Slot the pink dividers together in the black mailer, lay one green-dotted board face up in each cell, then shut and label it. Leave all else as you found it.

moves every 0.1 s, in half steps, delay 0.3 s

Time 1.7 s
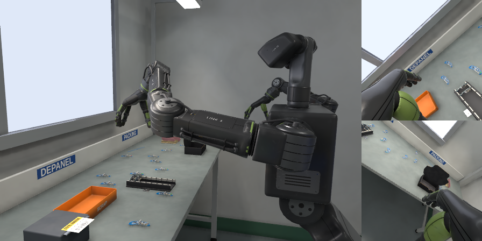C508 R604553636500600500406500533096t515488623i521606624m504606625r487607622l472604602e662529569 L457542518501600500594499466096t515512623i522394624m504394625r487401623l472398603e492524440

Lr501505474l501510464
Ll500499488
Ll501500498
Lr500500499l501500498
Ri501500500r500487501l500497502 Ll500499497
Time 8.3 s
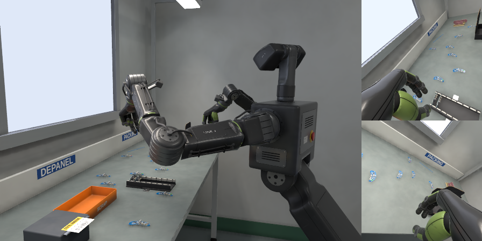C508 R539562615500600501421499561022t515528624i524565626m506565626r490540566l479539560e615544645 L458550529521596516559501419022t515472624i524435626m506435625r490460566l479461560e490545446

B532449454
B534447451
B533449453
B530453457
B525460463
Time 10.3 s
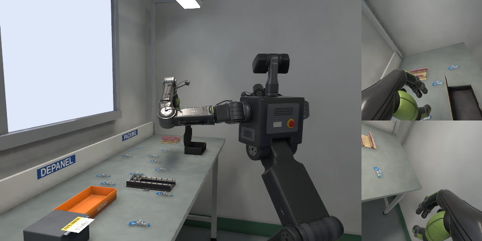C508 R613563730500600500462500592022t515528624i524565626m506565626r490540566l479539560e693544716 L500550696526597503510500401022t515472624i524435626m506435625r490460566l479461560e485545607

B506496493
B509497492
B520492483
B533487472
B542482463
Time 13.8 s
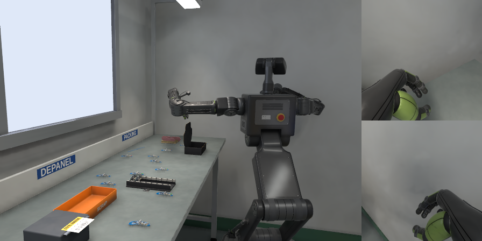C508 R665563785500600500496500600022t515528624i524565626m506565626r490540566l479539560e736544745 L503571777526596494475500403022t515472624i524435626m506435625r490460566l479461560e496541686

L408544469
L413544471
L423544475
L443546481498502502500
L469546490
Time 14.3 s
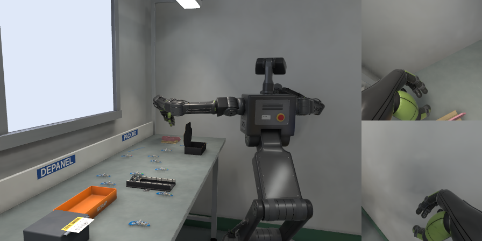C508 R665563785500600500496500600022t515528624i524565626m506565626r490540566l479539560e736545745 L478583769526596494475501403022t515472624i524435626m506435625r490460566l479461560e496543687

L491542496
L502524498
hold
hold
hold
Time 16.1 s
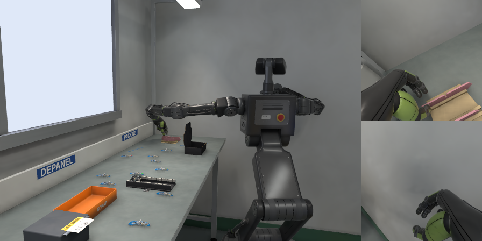C508 R665563785500600500496500600022t515528624i524565626m506565626r490540566l479539560e736544745 L470599764525597494476500403022t515472624i524435626m506435625r490460566l479461560e497547687

L502508500
hold
hold
hold
Lt500495500i500506500m501505500
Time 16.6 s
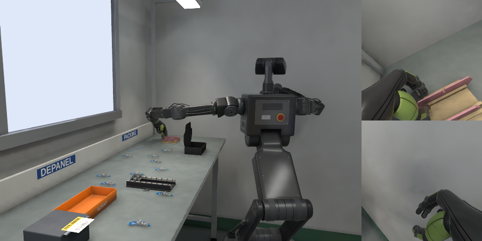C508 R665563785500600500496500600022t515528624i524565626m506565626r490540566l479539560e736545745 L470603764525597494476500403022t515472624i524435626m506435625r490460566l479461560e497548688

hold
Li500507500m500505500
Lt500496500i500507500m500506500
Lt500496500i500507500m500506500
Lt500496500i499507499m500506499
Lt499496500m500506499
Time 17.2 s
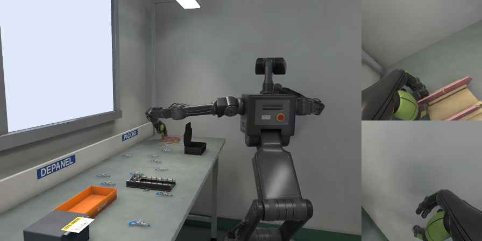C508 R665563785500600500496500600022t515528624i524565626m506565626r490540566l479539560e736545745 L470603764525597494476500403010t515467624i524443626m506441626r490460566l479461560e497548688

Lt499496500m500504500
Lt500497499i499502499m500501500
Lt501491497i499505498m499502498r500500498l500500498
Lt502486494i498507497m499505496r500500497
Lt502487495r500500497l501500497
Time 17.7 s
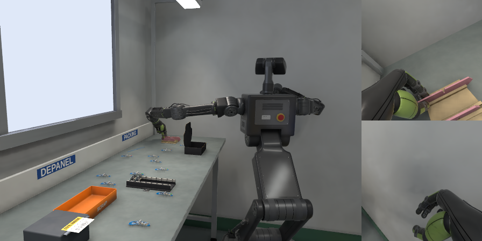C508 R665563785500600500496500600022t515528624i524565626m506565626r490540566l479539560e736544745 L470603764525597494476500403000t515463625i524448626m507448626r490460566l479461560e497548688

L504496497t502487495i498508497m500506497r500500497
L504488497r500500497l501499498
L502478498r500500497l500500498
L502468498t501487496r500500497l500500498
L502460498
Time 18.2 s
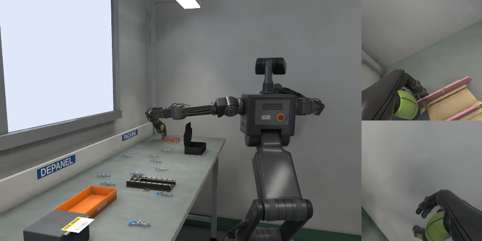C508 R665563785500600500496500600022t515528624i524565626m506565626r490540566l479539560e736545745 L470602764525597494476500403000t515462624i523449625m507448624r490460562l479460556e497548687

L502452498r500499497l500499498
L502450498
L502466498
Lr500499498l500499498
hold
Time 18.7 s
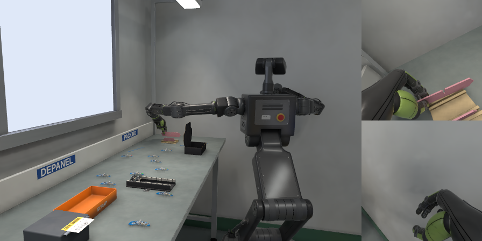C508 R665563785500600500496500600022t515528624i524565626m506565626r490540566l479539560e736544745 L470592764525597494476500403000t515462624i524449625m507448624r490460558l478459553e496545687

hold
Lr499498499
L508494500
L538474515
L567454529
L582442534
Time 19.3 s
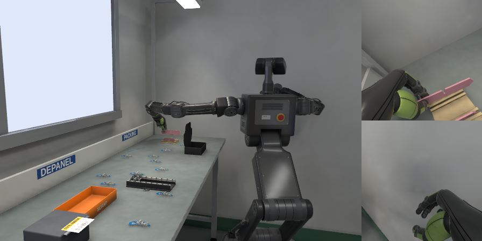C508 R665563785500600500496500600022t515528624i524565626m506565626r490540566l479539560e736545745 L470591764525597494476500403000t515462624i524449625m507448624r490457556l478458551e496545687

L585442536
L585442538
L583444538e500504518
L583442538502502498500e503508526
L585442538
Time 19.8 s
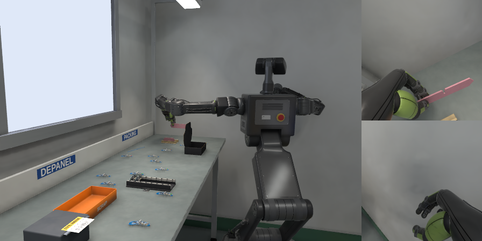C508 R665563785500600500496500600022t515528624i524565626m506565626r490540566l479539560e736545745 L490578774525597494476500403000t515462624i524449625m507448624r490457556l478458551e496542685

L585444536502500500500
L583444536
L583444536
L585446536
L591452535
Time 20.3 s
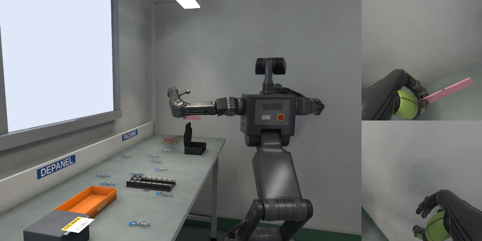C508 R665563785500600500496500600022t515528624i524565626m506565626r490540566l479539560e736544745 L512563785526597495475501403000t515462624i524449625m507448624r490457556l478458551e498545695

L595458534502502500500
L598468531
L600478529e525498554
L603486524
L604492522
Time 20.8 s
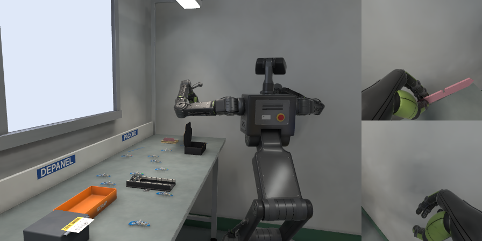C508 R665563785500600500496500600022t515528624i524565626m506565626r490540566l479539560e736544745 L536552795526597495474502403000t515462624i524449625m507448624r490457556l478458551e503547712

L606496521502500498500
L596496521t502487495
L560496513
L521498502
hold
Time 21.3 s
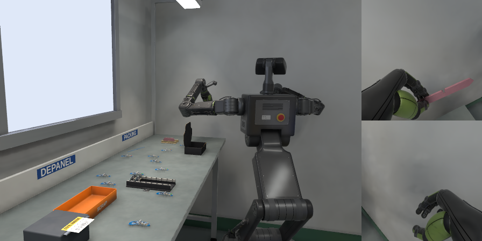C508 R665563785500600500496500600022t515528624i524565626m506565626r490540566l479539560e736544745 L563550802526596495474502403000t515462624i524449625m507448624r490457556l478458551e512547727

hold
L500498498
hold
hold
L500500498
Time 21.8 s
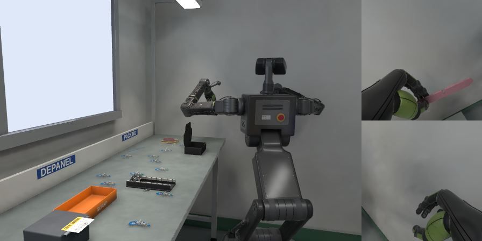C508 R665563785500600500496500600022t515528624i524565626m506565626r490540566l479539560e736544745 L566550802527596496474503403000t515462624i524449625m507448624r490457556l478458551e513547728

hold
hold
hold
B500500503
B499501511
B497501522
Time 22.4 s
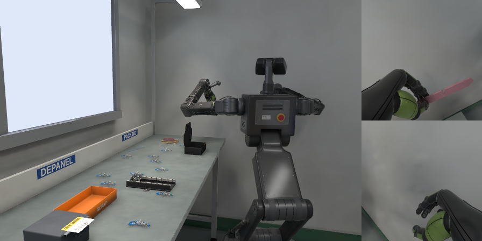C508 R665563785500600500496500600022t515528624i524565626m506565626r490540566l479539560e736544745 L566551802527596496474503403000t515462624i524449625m507448624r490457556l478458551e513547728

B496502534
B494502546
B493503556
B492503564
B492504570
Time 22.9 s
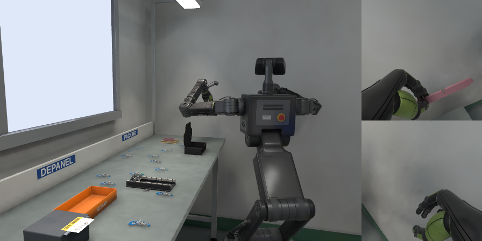C508 R656563786500600500488500599022t515528624i524565626m506565626r490540566l479539560e728544753 L556550796527596498482503402000t515462624i524449625m507448624r490457556l478458551e507547714

B491504575
B491504578
B490504579
B490504578
B491503575
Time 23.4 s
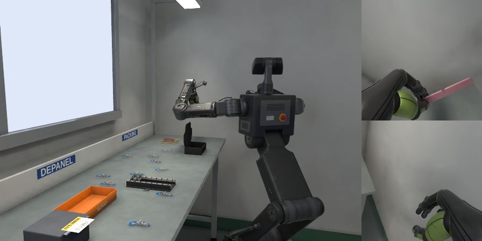C508 R625563784500600500464500593022t515528624i524565626m506565626r490540566l479539560e702544771 L525551768527596504507503400000t515462624i524449625m507448624r490457556l478458551e499547676

B492503570
B492503563
B493503555
B495502545
B496502536
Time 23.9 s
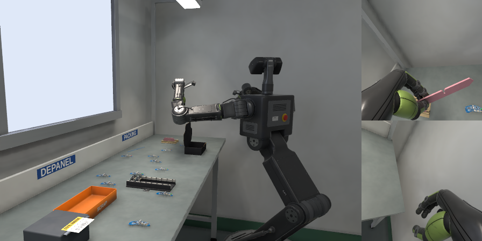C508 R593563773500600500439500579022t515528624i524565626m506565626r490540566l479539560e671544782 L501550730525596512534503406000t515462624i524449625m507448624r490457556l478458551e502547636

B497501524
B499501512
B500499506
B500497511
B501493523
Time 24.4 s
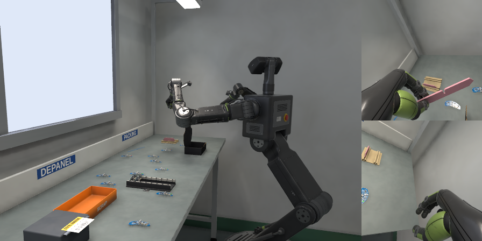C508 R579563765500600500429500570022t515528624i524565626m506565626r490540566l479539560e657544784 L494551710523596515547503412000t515462624i524449625m507448624r490457556l478458551e506547619

B501490535
B502488545
B502486553
Lt503487496i499507498 B503483561
B503481568
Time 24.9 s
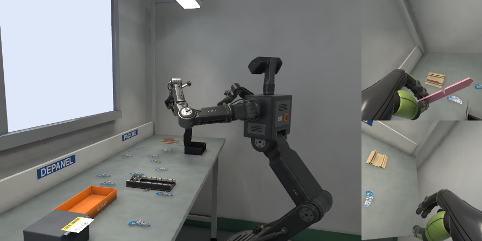C508 R572563763500600500423500564022t515528624i524565626m506565626r490540566l479539560e647544789 L492551701521596517554503416000t515462624i524449625m507448624r490457556l478458551e513547610

B503479573
B504479577
B504478580
B504478580
B504478579
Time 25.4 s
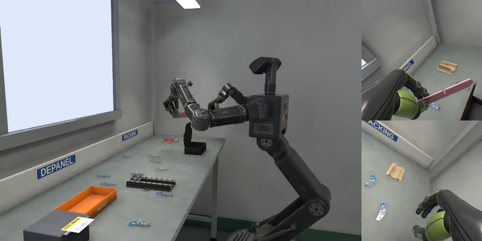C508 R554563754500600500410500544022t515528624i524565626m506565626r490540566l479539560e619544798 L491551675517596521573503431000t516462624i525449626m507448624r490457556l478458551e534547591

B504479577
B503480571
B503482566
B503484560
B502486551
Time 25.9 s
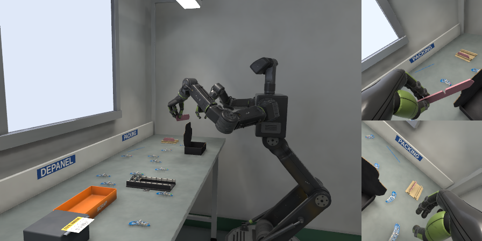C508 R535563738500600500401500516022t515528624i524565626m506565626r490540566l479539560e585544799 L498551644510596525589503455000t516462624i525449626m507448624r490457556l478458551e563547576

B501488541
B501491531
L504498501498500500500 B501495521
L502498500 B500498510
hold
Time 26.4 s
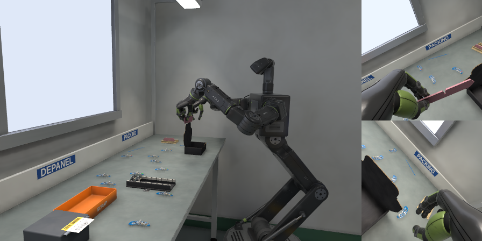C508 R526563725500600500400500496022t515528624i524565626m506565626r490540566l479539560e565544795 L507551625505596527596503474000t516462624i525449626m507448624r490457556l478458551e583547572

hold
hold
hold
R473514518500476500500 L510518531
R445532531500450500500 L518538560500498500500
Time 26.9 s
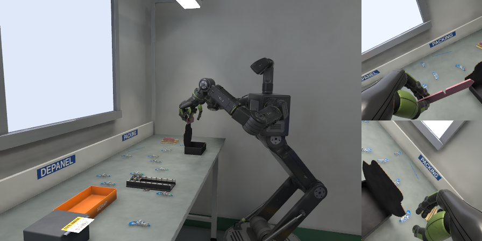C508 R525563723500600500400500494022t515528624i524565626m506565626r490540566l479539560e563544794 L509551622504596526597503476000t516462624i525449626m507448624r490457556l478458551e585547571

R435540542500440500500 L523546573
R433538542498438500500 L523544573
R433536540498438502500 L522544571
R432538538498438502500 L522546569500498500500
R434538538500440502500 L522546567
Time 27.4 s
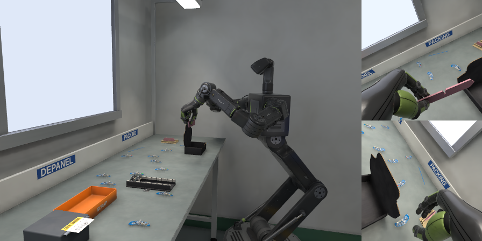C508 R514569729501600501408501461022t515528624i524565626m506565626r490540566l479539560e571550801 L512558634504597526597502477000t516462624i525449626m507448624r490457556l478458551e584552573

R434538536500440502500 L522544567502498500500
R434536536498438502500 L521544565
R436536535500440500500 L520540561t502486495i497507497m499505498
R443540532500448502500 L519536553500498500500
R456544525500456502500 L517530545
